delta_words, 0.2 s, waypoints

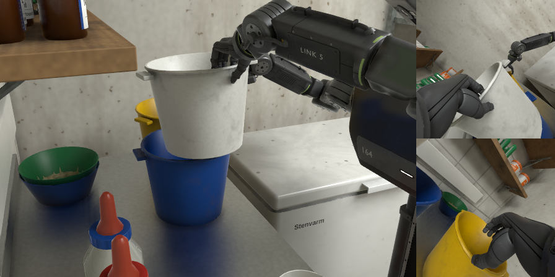R -11 367 1220, -44 90 5, -90 -44 2, 48, tips 13 9 104, 17 69 106, 3 69 105, -11 70 103, -23 72 92. L 47 201 818, -18 91 38, 34 42 -84, 0, tips 14 -34 104, 18 -45 105, 3 -41 104, -10 -40 103, -22 -41 92. Camera 607, 0 38 92, 100 0 0

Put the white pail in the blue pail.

R right 0 tipaway 0t500500500i500499500m500500500r500500500l500500500 L left 25 down 2 away 44 tipaway 1 cw 1 tipleft 1t500472485i498518491m502507496r500500500l500502499
